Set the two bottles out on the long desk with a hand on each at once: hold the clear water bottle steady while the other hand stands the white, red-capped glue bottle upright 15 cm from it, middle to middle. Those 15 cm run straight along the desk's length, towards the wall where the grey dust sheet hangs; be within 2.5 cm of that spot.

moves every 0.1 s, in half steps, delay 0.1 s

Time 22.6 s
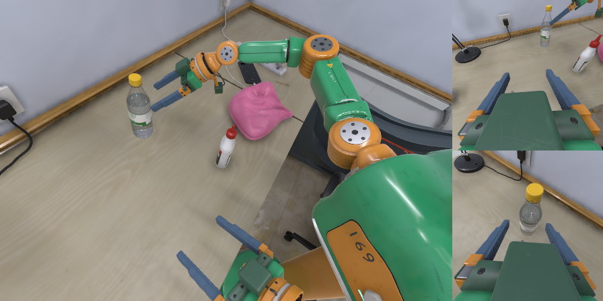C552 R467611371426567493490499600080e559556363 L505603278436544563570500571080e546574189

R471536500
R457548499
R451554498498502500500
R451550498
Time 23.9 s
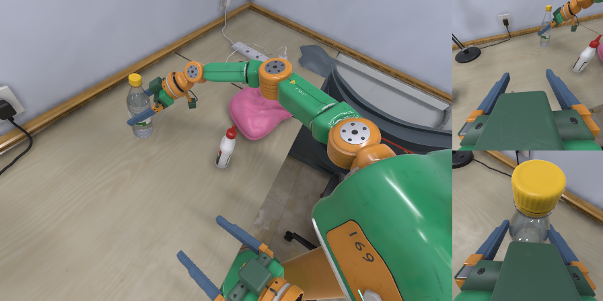C552 R450628371426567493491500600080e539570357 L505603278436544563570500571080e546574189

hold
hold
hold
R503496497
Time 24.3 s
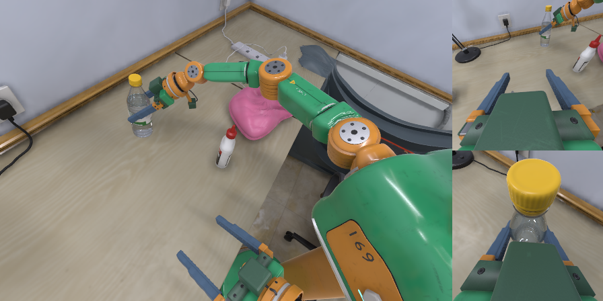C552 R450628371426567493491500600058e539570357 L505603278436544563570500571080e546574189

R503474497
R503452497502500500494
R505450497502500500500
R505458497
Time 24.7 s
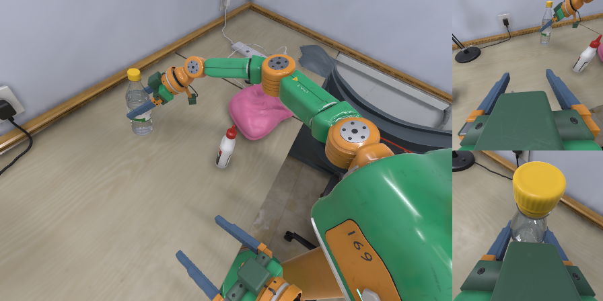C552 R450623371426567493491500600057e541568358 L504603278436544563570500571080e546574189

R505474497
hold
hold
hold
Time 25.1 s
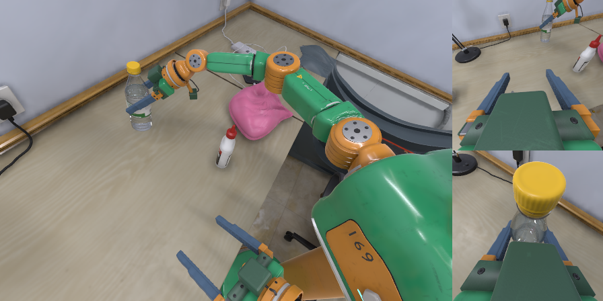C552 R450619371426567493490500600057e542567358 L505603278436544563570500571080e546574189

hold
hold
hold
R513496468500494500500
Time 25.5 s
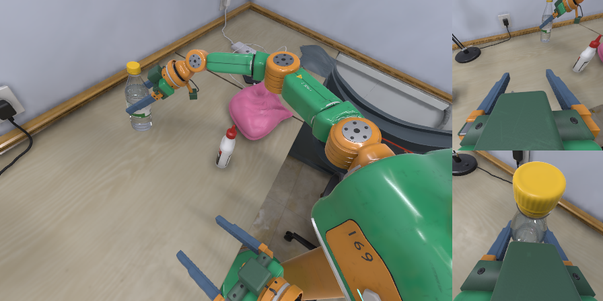C552 R450619371426567493490500600057e542567359 L505603278436544563570500571080e546574189

R523496438500488500500
R535494411500482500500
R540494396500478500500
R542496388500476500500
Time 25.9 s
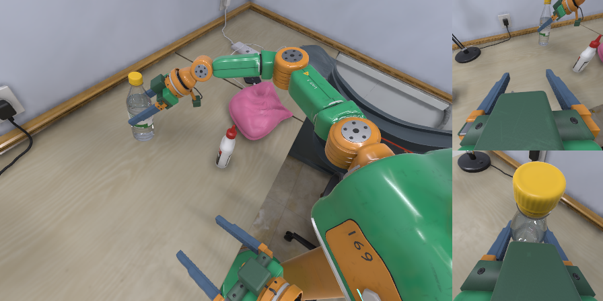C552 R455619358427567487482500598057e547565361 L505603278436544563570500571080e546574189

R541496386500474500500
R540496388500474498500
R541496386500476500500
R540498390500476500500
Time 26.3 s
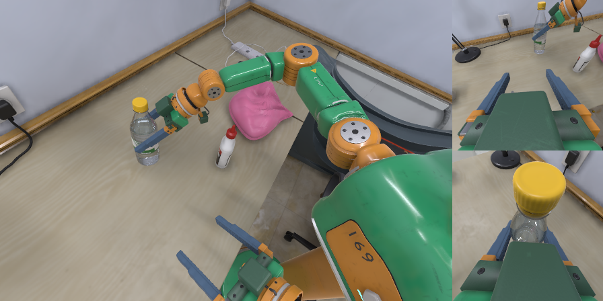C552 R462619336430567475465499594057e551562362 L505603278436544563570500571080e546574189

R538498396500478500500
R537500402500478500500
R534502409500480500500
R532504417498482500500
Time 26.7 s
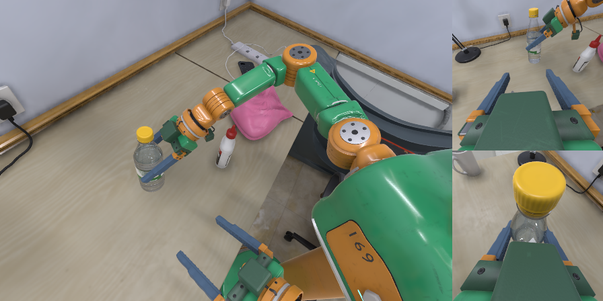C552 R469620316435567465452499587057e550562362 L505603278436544563570500571080e546574189

R528506428498484500500
R525514440500486500500
R520520453500490500500
R514524472
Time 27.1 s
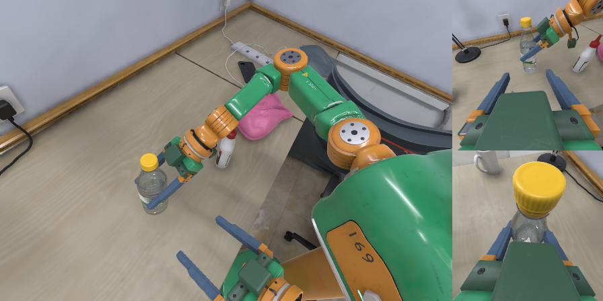C552 R474623301439567457442500582057e545566360 L505603278436544563570500571080e546574189

R506526489500498500500
R504524499
R504518499
R504508499
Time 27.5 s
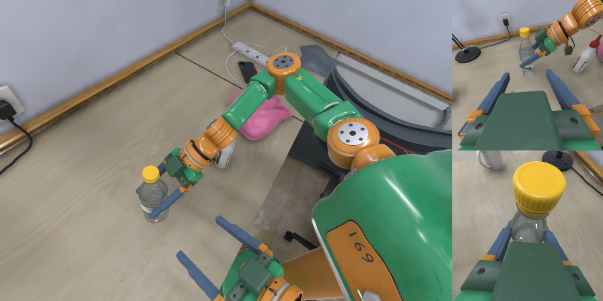C552 R475628300440567456441500581057e544568359 L505603278436544563570500571080e546574189

hold
hold
hold
R502502498500500500523
